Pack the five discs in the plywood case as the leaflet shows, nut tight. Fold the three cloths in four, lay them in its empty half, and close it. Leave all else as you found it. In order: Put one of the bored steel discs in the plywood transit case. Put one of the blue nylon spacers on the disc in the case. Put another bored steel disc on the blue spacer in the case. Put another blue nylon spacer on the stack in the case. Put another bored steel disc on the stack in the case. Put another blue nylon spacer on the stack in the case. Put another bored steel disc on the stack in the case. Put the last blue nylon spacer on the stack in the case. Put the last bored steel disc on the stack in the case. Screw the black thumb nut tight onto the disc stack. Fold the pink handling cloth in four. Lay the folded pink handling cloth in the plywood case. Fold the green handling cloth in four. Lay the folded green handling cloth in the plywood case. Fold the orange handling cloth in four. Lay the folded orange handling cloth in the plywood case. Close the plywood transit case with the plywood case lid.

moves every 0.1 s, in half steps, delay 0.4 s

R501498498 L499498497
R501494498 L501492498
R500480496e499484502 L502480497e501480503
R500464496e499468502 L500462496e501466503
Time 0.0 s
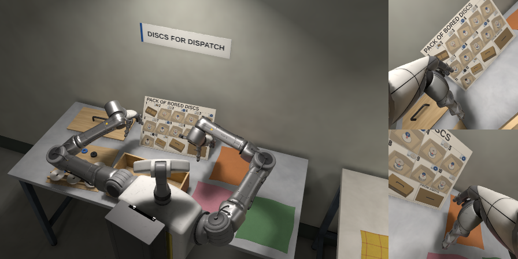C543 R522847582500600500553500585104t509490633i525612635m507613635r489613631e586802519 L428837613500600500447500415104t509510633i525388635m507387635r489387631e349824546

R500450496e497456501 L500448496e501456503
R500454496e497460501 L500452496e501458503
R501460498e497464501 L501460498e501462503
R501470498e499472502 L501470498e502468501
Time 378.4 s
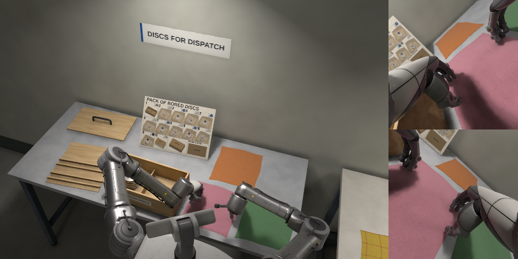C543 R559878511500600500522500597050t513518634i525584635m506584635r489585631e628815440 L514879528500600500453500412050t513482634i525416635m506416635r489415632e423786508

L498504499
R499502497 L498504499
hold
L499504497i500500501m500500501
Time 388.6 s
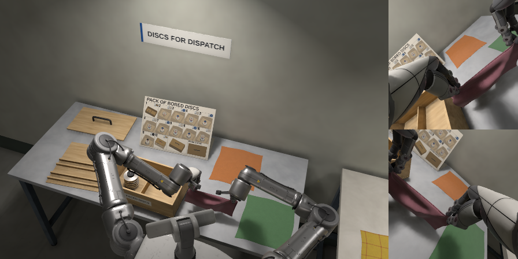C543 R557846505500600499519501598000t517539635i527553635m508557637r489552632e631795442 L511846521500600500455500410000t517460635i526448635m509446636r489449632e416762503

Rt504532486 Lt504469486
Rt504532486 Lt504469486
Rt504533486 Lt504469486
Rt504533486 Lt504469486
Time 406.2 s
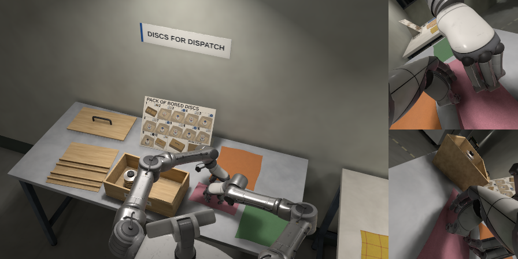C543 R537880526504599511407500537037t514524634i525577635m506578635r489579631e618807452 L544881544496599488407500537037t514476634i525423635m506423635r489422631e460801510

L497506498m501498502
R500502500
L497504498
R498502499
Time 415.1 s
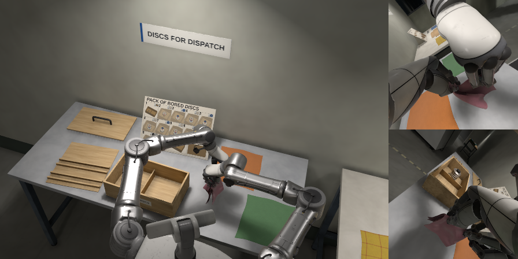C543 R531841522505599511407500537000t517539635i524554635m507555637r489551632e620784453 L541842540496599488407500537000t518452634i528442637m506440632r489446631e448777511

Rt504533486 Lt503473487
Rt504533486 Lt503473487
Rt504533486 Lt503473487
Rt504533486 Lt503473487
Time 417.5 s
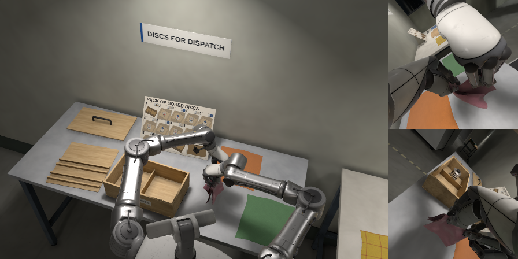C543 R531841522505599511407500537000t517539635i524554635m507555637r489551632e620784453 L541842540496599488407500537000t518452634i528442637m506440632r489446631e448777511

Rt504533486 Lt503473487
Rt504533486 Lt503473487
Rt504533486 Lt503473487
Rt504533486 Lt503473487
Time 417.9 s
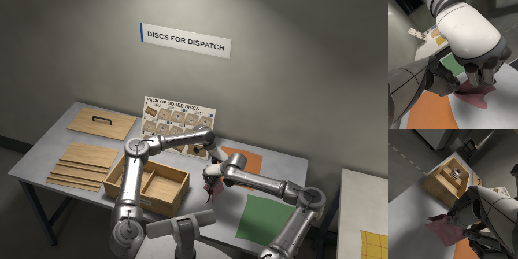C543 R531841522505599511407500537000t517539635i524554635m507555637r489551632e620784453 L541842540496599488407500537000t518452634i528442637m506440632r489446631e448777511

Rt504533486 Lt503473487
Rt504533486 Lt503473487
Rt504533486 Lt503473487
Rt504533486 Lt503473487
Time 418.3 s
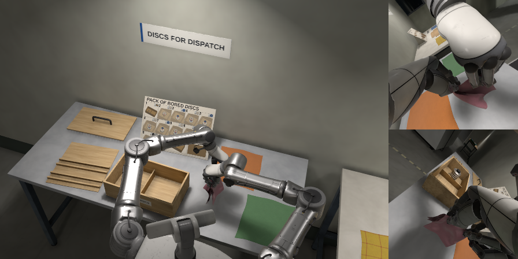C543 R531841522505599511407500537000t517539635i524554635m507555637r489551632e620784453 L541842540496599488407500537000t518452634i528442637m506440632r489446631e448777511

Rt504533486 Lt503473487
Rt504533486 Lt503473487
Rt504533486 Lt503473487
Rt504533486 Lt503473487
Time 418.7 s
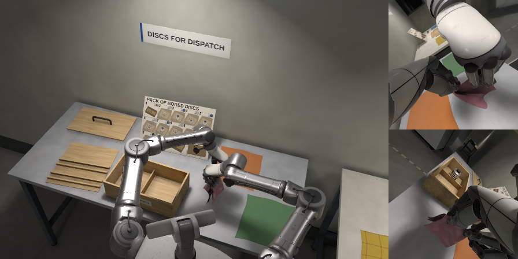C543 R531841522505599511407500537000t517539635i524554635m507555637r489551632e620784453 L541842540496599488407500537000t518452634i528442637m506440632r489446631e448777511

Rt504533486 Lt503473487
Rt504533486 Lt503473487
Rt504533486 Lt503473487
Rt504533486 Lt503473487
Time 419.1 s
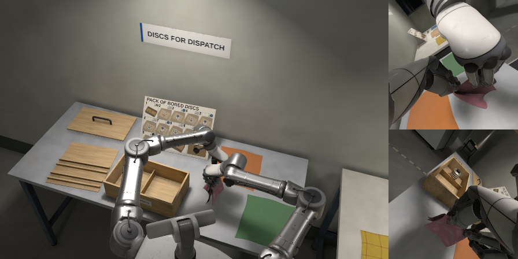C543 R531841522505599511407500537000t517539635i524554635m507555637r489551632e620784453 L541842540496599488407500537000t518452634i528442637m506440632r489446631e448777511

Rt504533486 Lt503473487
Rt504533486 Lt503473487
Rt504533486 Lt503473487
Rt504533486 Lt503473487
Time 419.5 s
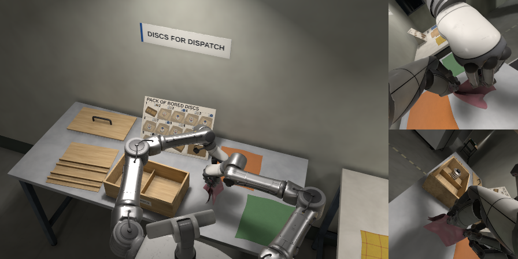C543 R531841522505599511407500537000t517539635i524554635m507555637r489551632e620784453 L541842540496599488407500537000t518452634i528442637m506440632r489446631e448777511

Rt504533486 Lt503473487
Rt504533486 Lt503473487
Rt504533486 Lt503473487
Rt504533486 Lt503473487
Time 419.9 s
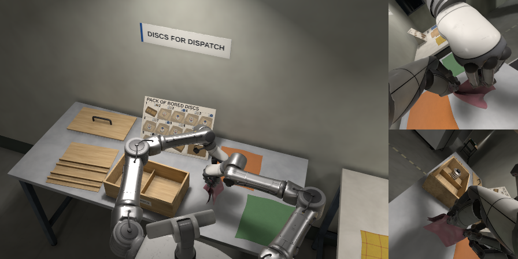C543 R531841522505599511407500537000t517539635i524554635m507555637r489551632e620784453 L541842540496599488407500537000t518452634i528442637m506440632r489446631e448777511

Rt504533486 Lt503473487
Rt504533486 Lt503473487
Rt504533486 Lt503473487
Rt504533486 Lt503473487
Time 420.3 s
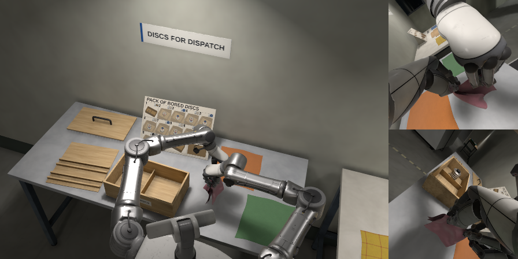C543 R531841522505599511407500537000t517539635i524554635m507555637r489551632e620784453 L541842540496599488407500537000t518452634i528442637m506440632r489446631e448777511

Rt504533486 Lt503473487
Rt504533486 Lt503473487
Rt504533486 Lt503473487
Rt504533486 Lt503473487
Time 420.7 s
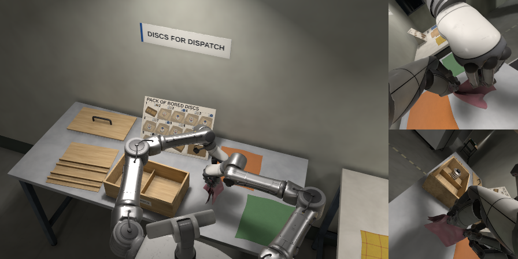C543 R531841522505599511407500537000t517539635i524554635m507555637r489551632e620784453 L541842540496599488407500537000t518452634i528442637m506440632r489446631e448777511

Rt504533486 Lt503473487
Rt504533486 Lt503473487
Rt504533486 Lt503473487
Rt504533486 Lt503473487
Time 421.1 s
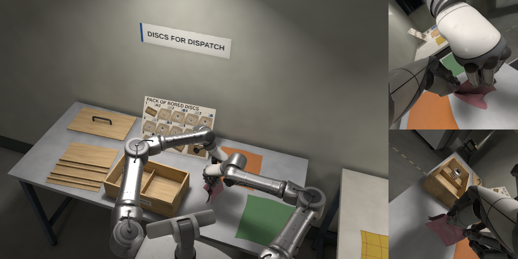C543 R531841522505599511407500537000t517539635i524554635m507555637r489551632e620784453 L541842540496599488407500537000t518452634i528442637m506440632r489446631e448777511

Rt504533486 Lt503473487
Rt504533486 Lt503473487
Rt504533486 Lt503473487
Rt504533486 Lt503473487
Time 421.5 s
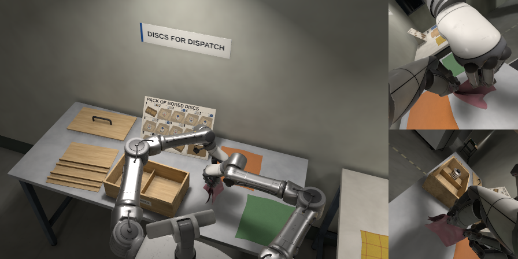C543 R531841522505599511407500537000t517539635i524554635m507555637r489551632e620784453 L541842540496599488407500537000t518452634i528442637m506440632r489446631e448777511

Rt504533486 Lt503473487
Rt504533486 Lt503473487
Rt504533486 Lt503473487
Rt504533486 Lt503473487
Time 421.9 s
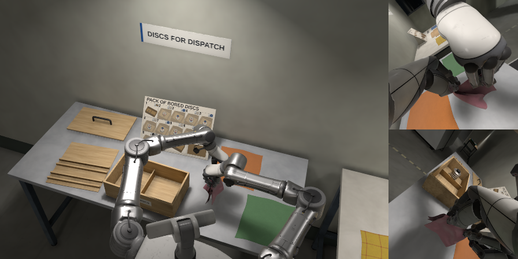C543 R531841522505599511407500537000t517539635i524554635m507555637r489551632e620784453 L541842540496599488407500537000t518452634i528442637m506440632r489446631e448777511

Rt504533486 Lt503473487
Rt504533486 Lt503473487
Rt504533486 Lt503473487
Rt504533486 Lt503473487
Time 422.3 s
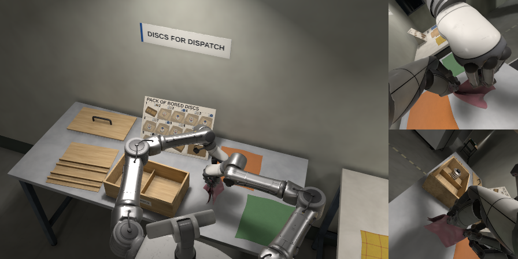C543 R531841522505599511407500537000t517539635i524554635m507555637r489551632e620784453 L541842540496599488407500537000t518452634i528442637m506440632r489446631e448777511

Rt504533486 Lt503473487
Rt504533486 Lt503473487
Rt504533486 Lt503473487
Rt504533486 Lt503473487
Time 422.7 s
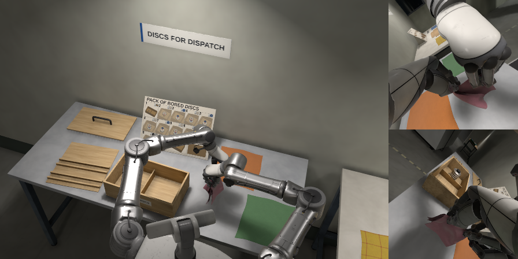C543 R531841522505599511407500537000t517539635i524554635m507555637r489551632e620784453 L541842540496599488407500537000t518452634i528442637m506440632r489446631e448777511

Rt504533486 Lt503473487
Rt504533486 Lt503473487
Rt504533486 Lt503473487
Rt504533486 Lt503473487
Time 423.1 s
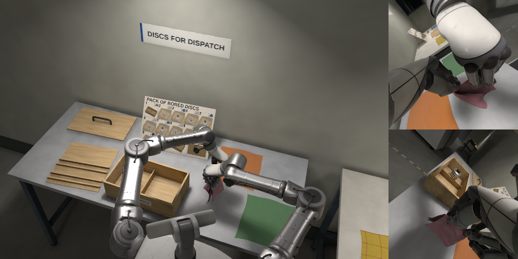C543 R531841522505599511407500537000t517539635i524554635m507555637r489551632e620784453 L541842540496599488407500537000t518452634i528442637m506440632r489446631e448777511

Rt504533486 Lt503473487
Rt504533486 Lt503473487
Rt504533486 Lt503473487
Rt504533486 Lt503473487
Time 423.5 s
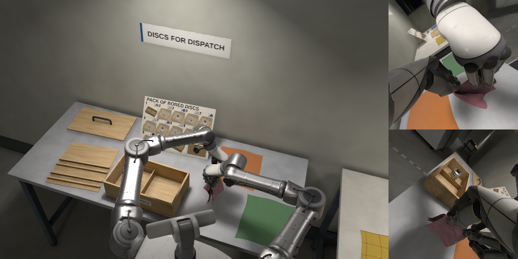C543 R531841522505599511407500537000t517539635i524554635m507555637r489551632e620784453 L541842540496599488407500537000t518452634i528442637m506440632r489446631e448777511

Rt504533486 Lt503473487
Rt504533486 Lt503473487
Rt504533486 Lt503473487
Rt504533486 Lt503473487
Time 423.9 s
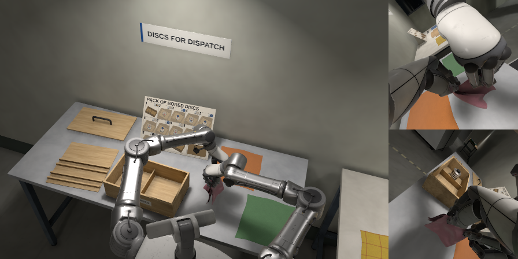C543 R531841522505599511407500537000t517539635i524554635m507555637r489551632e620784453 L541842540496599488407500537000t518452634i528442637m506440632r489446631e448777511

Rt504533486 Lt503473487
Rt504533486 Lt503473487
Rt504533486 Lt503473487
Rt504533486 Lt503473487
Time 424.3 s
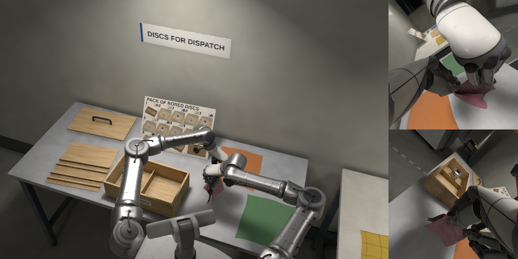C543 R531841522505599511407500537000t517539635i524554635m507555637r489551632e620784453 L541842540496599488407500537000t518452634i528442637m506440632r489446631e448777511

Rt504533486 Lt503473487
Rt504533486 Lt503473487
Rt504533486 Lt503473487
Rt504533486 Lt503473487
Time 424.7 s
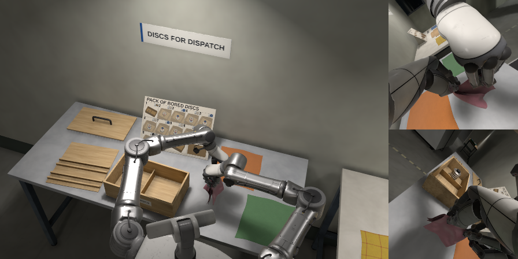C543 R531841522505599511407500537000t517539635i524554635m507555637r489551632e620784453 L541842540496599488407500537000t518452634i528442637m506440632r489446631e448777511

Rt504533486 Lt503473487
Rt504533486 Lt503473487
Rt504533486 Lt503473487
Rt504533486 Lt503473487
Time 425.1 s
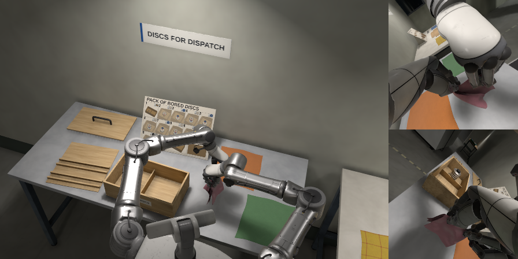C543 R531841522505599511407500537000t517539635i524554635m507555637r489551632e620784453 L541842540496599488407500537000t518452634i528442637m506440632r489446631e448777511

Rt504533486 Lt503473487
Rt504533486 Lt503473487
Rt504533486 Lt503473487
Rt504533486 Lt503473487
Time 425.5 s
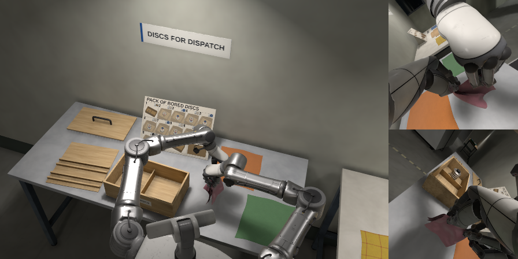C543 R531841522505599511407500537000t517539635i524554635m507555637r489551632e620784453 L541842540496599488407500537000t518452634i528442637m506440632r489446631e448777511

R495494497t504533486 L498492496t503473487
R489484496t504533486 L489482496t503473487
R478470494t504533486 L478468494t503473487
R467456493502500501500t504533486 L468456491t503473487
